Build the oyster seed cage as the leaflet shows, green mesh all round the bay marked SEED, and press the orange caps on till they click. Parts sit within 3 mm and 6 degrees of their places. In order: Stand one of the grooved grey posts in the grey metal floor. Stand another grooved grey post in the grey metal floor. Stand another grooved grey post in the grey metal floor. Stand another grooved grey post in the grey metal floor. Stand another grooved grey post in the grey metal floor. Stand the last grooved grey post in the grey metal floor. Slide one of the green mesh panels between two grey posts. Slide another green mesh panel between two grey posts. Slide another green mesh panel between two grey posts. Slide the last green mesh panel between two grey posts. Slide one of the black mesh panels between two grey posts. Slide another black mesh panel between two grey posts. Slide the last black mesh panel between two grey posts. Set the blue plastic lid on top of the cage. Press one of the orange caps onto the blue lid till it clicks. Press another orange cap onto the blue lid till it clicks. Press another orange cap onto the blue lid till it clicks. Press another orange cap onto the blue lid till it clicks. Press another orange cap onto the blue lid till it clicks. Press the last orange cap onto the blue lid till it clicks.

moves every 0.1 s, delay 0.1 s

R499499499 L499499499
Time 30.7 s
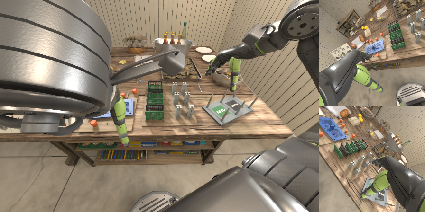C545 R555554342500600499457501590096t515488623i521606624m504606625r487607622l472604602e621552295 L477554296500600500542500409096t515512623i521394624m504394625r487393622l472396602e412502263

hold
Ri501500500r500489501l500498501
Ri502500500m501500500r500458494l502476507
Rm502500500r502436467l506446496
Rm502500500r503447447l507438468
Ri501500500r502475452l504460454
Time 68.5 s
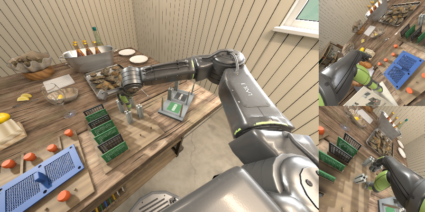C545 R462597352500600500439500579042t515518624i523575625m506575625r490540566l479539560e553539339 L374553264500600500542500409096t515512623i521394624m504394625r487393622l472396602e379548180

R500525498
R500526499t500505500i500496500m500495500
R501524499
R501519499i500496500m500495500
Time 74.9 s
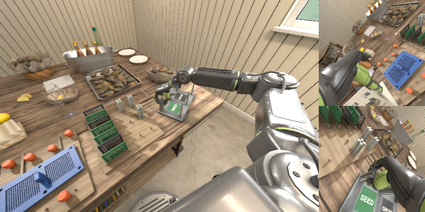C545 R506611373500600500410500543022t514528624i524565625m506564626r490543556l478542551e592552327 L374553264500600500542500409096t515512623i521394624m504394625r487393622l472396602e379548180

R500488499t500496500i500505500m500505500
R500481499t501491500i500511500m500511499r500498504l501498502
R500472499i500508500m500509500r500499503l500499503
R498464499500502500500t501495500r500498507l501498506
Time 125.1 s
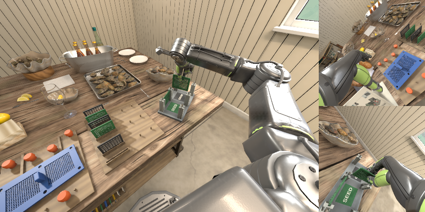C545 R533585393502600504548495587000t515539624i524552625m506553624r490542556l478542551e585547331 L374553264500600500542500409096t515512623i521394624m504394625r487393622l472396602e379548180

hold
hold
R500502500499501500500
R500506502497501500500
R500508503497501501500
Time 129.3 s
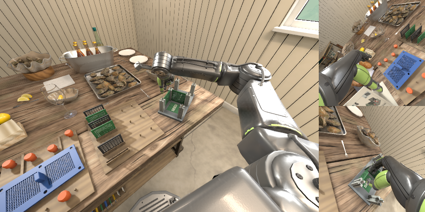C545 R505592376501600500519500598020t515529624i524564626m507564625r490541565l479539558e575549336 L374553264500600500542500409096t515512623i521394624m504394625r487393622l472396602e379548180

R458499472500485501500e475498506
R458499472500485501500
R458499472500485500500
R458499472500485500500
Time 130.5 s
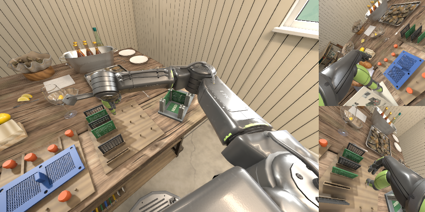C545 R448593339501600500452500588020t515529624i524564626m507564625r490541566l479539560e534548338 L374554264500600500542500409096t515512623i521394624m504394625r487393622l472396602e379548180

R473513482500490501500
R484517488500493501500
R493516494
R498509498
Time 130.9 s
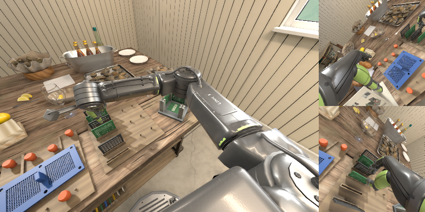C545 R436598331501600500439501580020t515529624i524564626m507564625r490541566l479539560e524552335 L374553264500600500542500409096t515512623i521394624m504394625r487393622l472396602e379548180

R501502499
hold
hold
hold
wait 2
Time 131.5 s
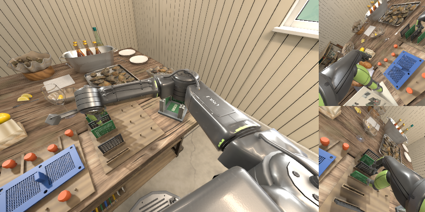C545 R435601331500600500439500579020t515529624i524564626m507564625r490541566l479539560e524553335 L374553264500600500542500409096t515512623i521394624m504394625r487393622l472396602e379548180

R502498500
hold
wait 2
R501506499
R500513499
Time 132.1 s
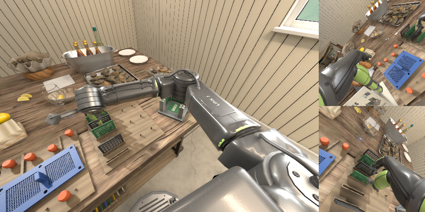C545 R435601331500600500439500579020t515529624i524564626m507564625r490541566l479539560e524553335 L374553264500600500542500409096t515512623i521394624m504394625r487393622l472396602e379548180

R500518499
R501520499t500504500i500494500m500496500
R501519500e499507499
R501515500m500496500
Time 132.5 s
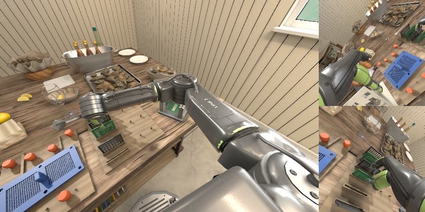C545 R435608331500600500439500579019t515530624i524564626m507564625r490541566l479539560e524558334 L374553264500600500542500409096t515512623i521394624m504394625r487393622l472396602e379548180

R501507500t500503500i500494499m500495500
Rt500503500i500494499
Rt500503500i500495500m500495500
Rt500503500i500496500m500495500
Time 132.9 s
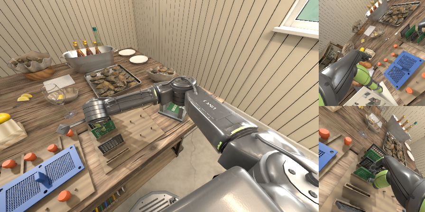C545 R435613331500600500439500579008t515534624i524555625m507558625r490541566l479539560e524559334 L374553264500600500542500409096t515512623i521394624m504394625r487393622l472396602e379548180

Rt500503500i500496500m500495500
Rt499504500m500495500
Rt500503499i499498499m499499499
R501497499t501511496i498495497m499496497r500500498l500500498
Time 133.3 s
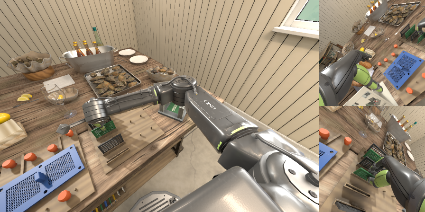C545 R435613331500600500439500579001t515536625i524552626m507553626r490541566l479539560e524559334 L374553264500600500542500409096t515512623i521394624m504394625r487393622l472396602e379548180

R501491499t502518493i497492496m499493495r500500497l501500497
R501482499t502518493i498491496
R502473499t502518493i498490496m499492496r500500497l501501497
R501465499r500500497
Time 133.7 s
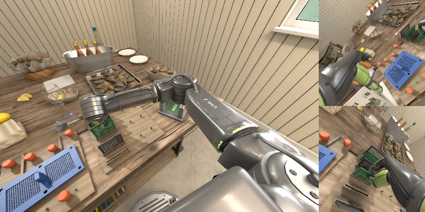C545 R435607331500600500439500579000t515538624i524552625m506552624r490541563l479539557e524557334 L374553264500600500542500409096t515512623i521394624m504394625r487393622l472396602e379548180

R501456500l500500498
R502451499r500500497l500500498e497473499
R505454500500501500500e500471499
R509461502500503500500r500501497l500501498
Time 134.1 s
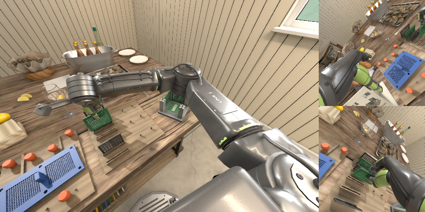C545 R435589331500600500439500579000t515538624i524551625m505552624r490540560l479540554e523548335 L374553264500600500542500409096t515512623i521394624m504394625r487393622l472396602e379548180

R518472507500507500500
R528482511500511500500
R537492516500514500500r499501498l500501498
R543497518501516500500
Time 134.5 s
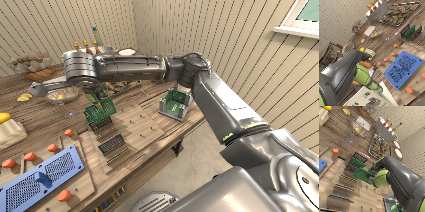C545 R444578335500600500450500586000t515538624i524551625m505552624r490541558l479541552e528541336 L374553264500600500542500409096t515512623i521394624m504394625r487393622l472396602e379548180

R545499519501517500500
R545499518501518500500e531498505
R545499518501518500500e530497503
R545499518501518500500e531492501
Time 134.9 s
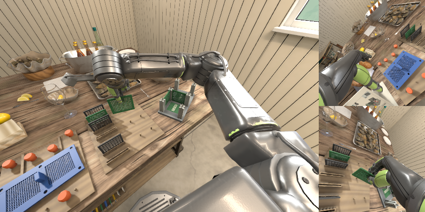C545 R463578343500600502474498597000t515538624i524551625m505552624r490542556l478542551e541541338 L374553264500600500542500409096t515512623i521394624m504394625r487393622l472396602e379548180

R545500519500518500500e533488499
R545499519500517500500e533482496
R545499518501517500500e532485495
R545498518501518500500e530485493
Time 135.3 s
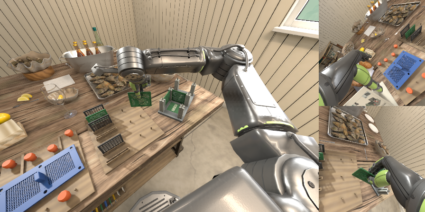C545 R483578352500600502501498600000t515538624i524551625m505552624r490542556l478542551e556536338 L374553264500600500542500409096t515512623i521394624m504394625r487393622l472396602e379548180

R545499519500518500500e529491493
R545499519500517500500e529493492
R544500518501517499500e527492491
R543502517501516499500e523498492
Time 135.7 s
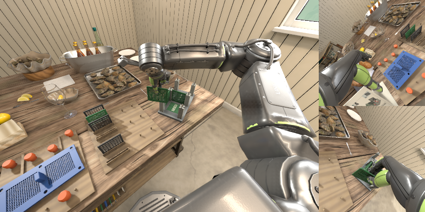C545 R502578360501600503528497596000t515538624i524551625m505552624r490542556l478542551e570532335 L374553264500600500542500409096t515512623i521394624m504394625r487393622l472396602e379548180

R538506516501515500500e522505494
R532511513501513500500e518509496
R522514509500508500500e511507497
R512513505500504500500e506507499
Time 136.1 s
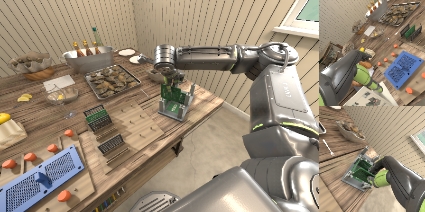C545 R517582366502600504547496588000t515538624i524551625m505552624r490542556l478542551e579533332 L374553264500600500542500409096t515512623i521394624m504394625r487393622l472396602e379548180

R505508501e502504500
hold
hold
Ri496490496m500493497r500501500
R501500500
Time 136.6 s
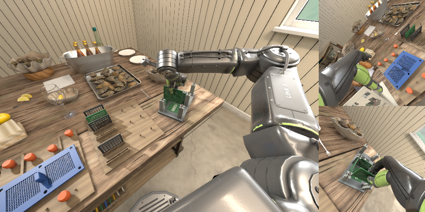C545 R519585367502600503549496587000t515538624i524551625m505552624r490542556l478542551e581535332 L374553264500600500542500409096t515512623i521394624m504394625r487393622l472396602e379548180

R501502501499500500500
R502505501498501501500
R502507501498501501500
R502508501498500501500
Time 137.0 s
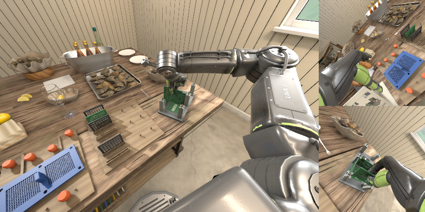C545 R519587367502600502549497587000t515538624i522552625m505552625r490543556l478542551e581535332 L374553264500600500542500409096t515512623i521394624m504394625r487393622l472396602e379548180

R501508500
R501507500
hold
hold
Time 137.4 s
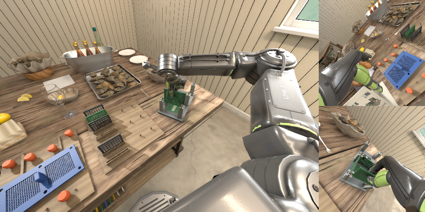C545 R519590368501600500549499587000t515538624i522552625m505552625r490543556l478542551e581537332 L374553264500600500542500409096t515512623i521394624m504394625r487393622l472396602e379548180

R501500499
hold
Rt501517493
R501496500
R502492500
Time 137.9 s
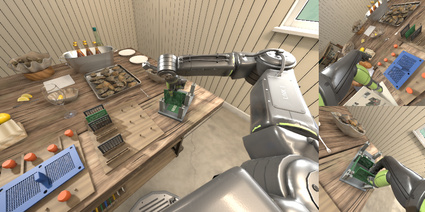C545 R519590368501600500549499587000t515538624i522552625m505552625r490543556l478542551e581537332 L374553264500600500542500409096t515512623i521394624m504394625r487393622l472396602e379548180

R501489500
R501490500
R501494500
hold
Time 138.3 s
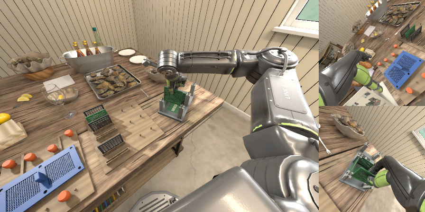C545 R519587368501600500549499587000t514538623i522552625m505552625r490543556l478542551e581536332 L374553264500600500542500409096t515512623i521394624m504394625r487393622l472396602e379548180

R501499499
hold
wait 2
R500503500503499499500
R500506499505498499500
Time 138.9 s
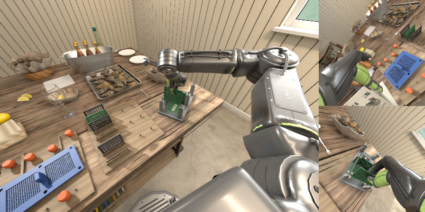C545 R519587368501600501549499587000t514538623i522552625m505552625r490543556l478542551e581536332 L374553264500600500542500409096t515512623i521394624m504394625r487393622l472396602e379548180

R500509499504499499500
R501509499
hold
R501501500
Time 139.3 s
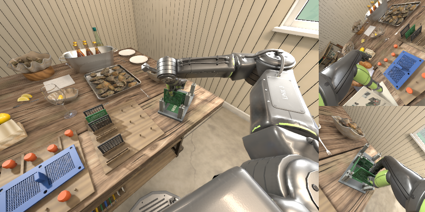C545 R519590367502600505548494587000t514538623i522552625m505552625r490543556l478542551e581537332 L374553264500600500542500409096t515512623i521394624m504394625r487393622l472396602e379548180

hold
hold
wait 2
R501504500
R501511499500499501500
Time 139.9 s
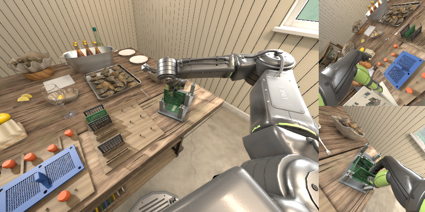C545 R519591368502600505548494587000t514538623i522552625m505552625r490543556l478542551e581538332 L374553264500600500542500409096t515512623i521394624m504394625r487393622l472396602e379548180

R501519499
R501524499e497508502
R500527500e495509503
R500527500e498510502
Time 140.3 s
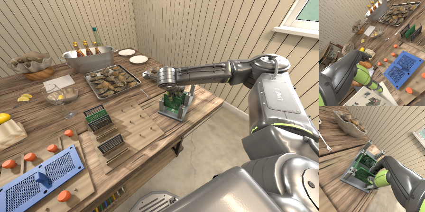C545 R519600367502600505548494588000t514538623i522552625m505552625r490543556l478542551e581541333 L374553264500600500542500409096t515512623i521394624m504394625r487393622l472396602e379549180

R500524499e497509502
R501518499
R501512499
R500509499
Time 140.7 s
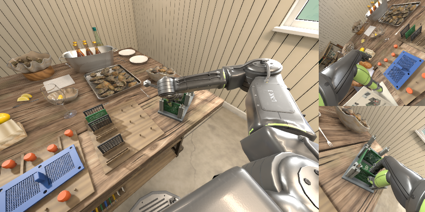C545 R519610367502600505548495588000t514538623i522552625m505552625r490543556l478542551e580544333 L374553264500600500542500409096t515512623i521394624m504394625r487393622l472396602e379548180

R500504499
hold
hold
Rt500508497i500494498m500496498
R501497499t500499500i500499500m500499500
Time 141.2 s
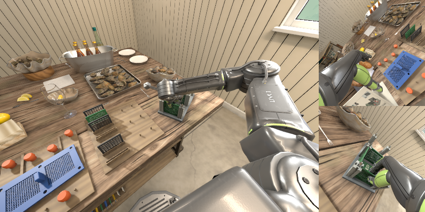C545 R519611367502600505548494588000t514539623i522552625m505553625r490543556l478542551e579546334 L374553264500600500542500409096t515512623i521394624m504394625r487393622l472396602e379548180

R501496499t500498500i500502500m500502500
R500494500t500496500i499504500m500504500
R500488500t500492500i500511500m500511500r500499502l500499501
R501480499t501491501i500512500m500511500r500499504l501497503
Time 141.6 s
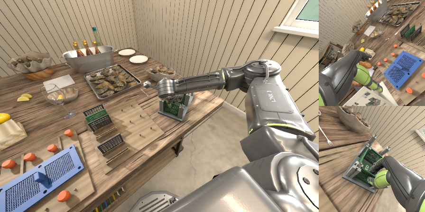C545 R519609367501600505548495588005t514535623i522555626m505555625r490543556l478542551e580545334 L374553264500600500542500409096t515512623i521394624m504394625r487393622l472396602e379548180

R499469499t501496501i501508500m501507500l501498505
R495461499500498500500r500499507
R485466497500494500500t500501500i501500500r500499505l500500502e491483501
R473477494500491499500r500499505l500501503e483486505
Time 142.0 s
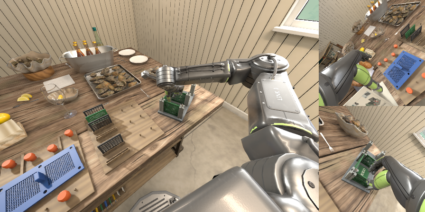C545 R517596367501600506545494589020t515529624i523565626m506564625r490541562l479539556e580541333 L374553264500600500542500409096t515512623i521394624m504394625r487393622l472396602e379548180

R461488493500487499500r500500502e473491508
R452496492499484500500r500500502l500500503e468495509
R448499491499482500500e465496508
R447500490499482500500e464496506
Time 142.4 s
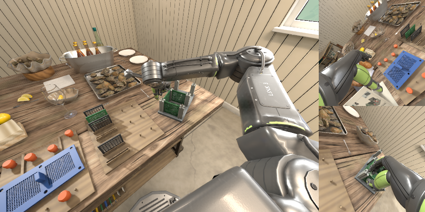C545 R498592364501600505526495597020t515530624i523565626m506564625r490541566l478540558e570537336 L374554264500600500542500409096t515512623i521394624m504394625r487393622l472396602e379549180

R448499490499482500500
R448499490499482500500
R449499490499482500500
R449499490499482500500
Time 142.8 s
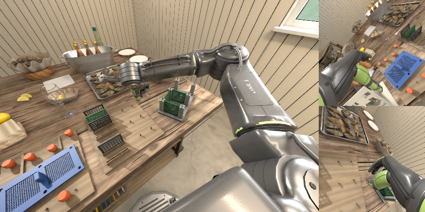C545 R475592359501600503498497600020t515530624i523565626m506564625r490540566l478539559e553535338 L374553264500600500542500409096t515512623i521394624m504394625r487393622l472396602e379548180

R448499491500482500500e465501498
R448499491500482500500e464501496
R449499490499482500500e464502494
R449500490499483500500e464504492
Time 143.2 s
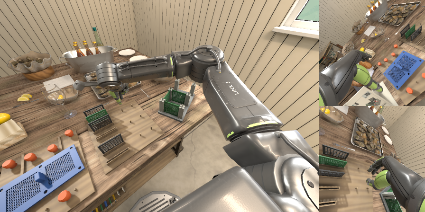C545 R451592355501600502471498596020t515530624i523565626m506564625r490540566l478539559e537536337 L374553264500600500542500409096t515512623i521394624m504394625r487393622l472396602e379548180

R451501491499483501500e464507491
R453503491500483501500e465507489
R459509492500485500500
R466514494500488500500
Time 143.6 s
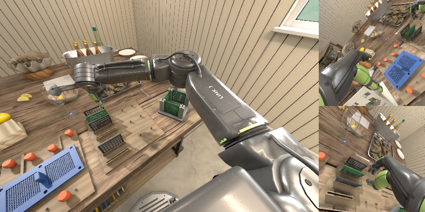C545 R429593351500600501447500585020t515530624i523565626m506564625r490540566l478539559e521538333 L374553264500600500542500409096t515512623i521394624m504394625r487393622l472396602e379548180

R478516497500493501500
R490517499500496501500
R498510500
hold
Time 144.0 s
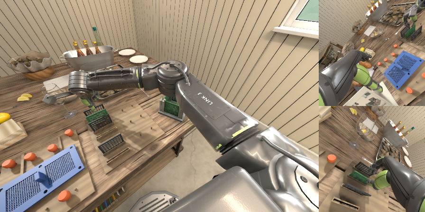C545 R421600350500600500439500579020t515530624i523565626m506564625r490540566l478539559e513544330 L374553264500600500542500409096t515512623i521394624m504394625r487393622l472396602e379548180

R502499499
hold
R501500500
R501505499500501500500
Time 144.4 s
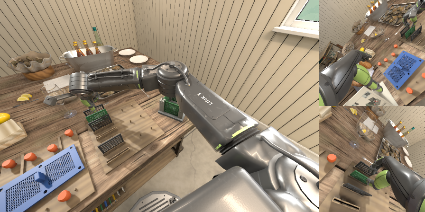C545 R420601350500600500439500579020t515530624i523565626m506564625r490540566l478539559e513545330 L374553264500600500542500409096t515512623i521394624m504394625r487393622l472396602e379548180

R501512499
R500517499
R500520499t500504500i500494500m500495500
R501518499
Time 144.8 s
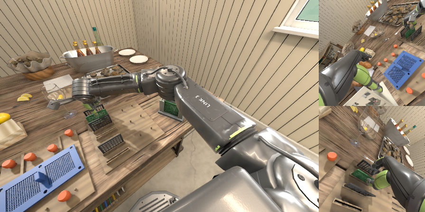C545 R420607350500600500439500579020t515530624i523565626m506564625r490540566l478539559e512548329 L374553264500600500542500409096t515512623i521394624m504394625r487393622l472396602e379548180

R502514500t500504500i500494500m500495500
R502507500t500504500i500494500m500495500e498501499
Rt500504500i500494500m500495500
Rt500504500i500494500m500495500
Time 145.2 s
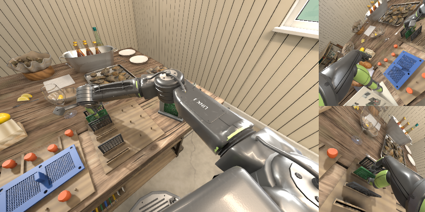C545 R420613350500600500439500580008t515535624i524557626m506558625r490540566l478539559e511551329 L374553264500600500542500409096t515512623i521394624m504394625r487393622l472396602e379549180

R501499499t500504500i500494499m500495500
Rt500504500i500497499m500495500
Rt501506498i499496498m500498498r500500499l501500500
Rt502514495i498493497m499495497r500500497l501500498
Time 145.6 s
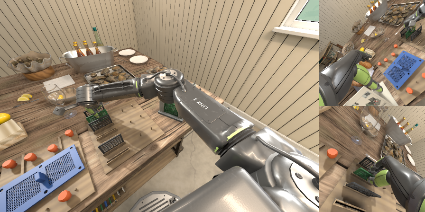C545 R420613350500600500439500580001t515537625i524553626m506553626r490540566l478539559e511551329 L374553264500600500542500409096t515512623i521394624m504394625r487393622l472396602e380548180

R501498499t502520492i497490496m499492495
R501491499r500500497l501500497
R501481500i497488496r500500497
R502472500r500500497l501500498
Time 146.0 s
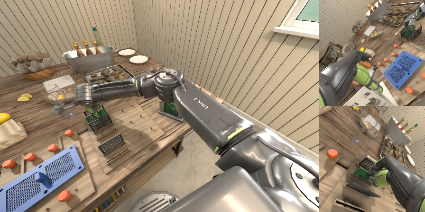C545 R420611349500600500439500579000t515539624i523553626m506553625r490540563l479539557e511550329 L374553264500600500542500409096t515512623i521394624m504394625r487393622l472396602e380548180

R502463499500501500500r500500497l500500498
R502456499
R502451500t503519492i498490495r500500497l500500498e501475497
R505453501e503473497
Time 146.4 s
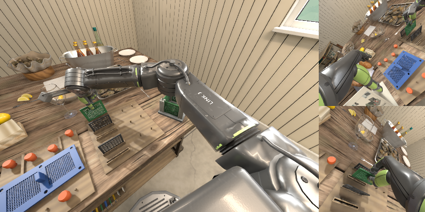C545 R420594349500600500440500580000t515539624i523552626m506553625r490540560l479539554e512543329 L374553264500600500542500409096t515512623i521394624m504394625r487393622l472396602e379548180

R511460501499499500500i498490496r500501497l500501498
R522473503500498500500
R533485506500497500500
R543492508500496500500
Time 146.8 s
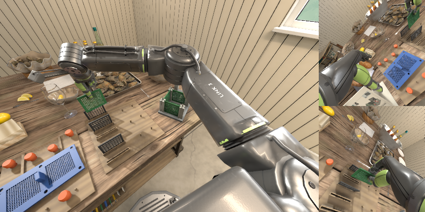C545 R427579351500600500438500579000t515539624i525552626m506553625r490541557l479540552e518534330 L374553264500600500542500409096t515512623i521394624m504394625r487393622l472396602e380548180

R550497509500495500500m499491495r499501499l500501499
R552500510500494500500e553501512
R552500509500494500500e553501508
R552499509500495500500r500502499e552502504
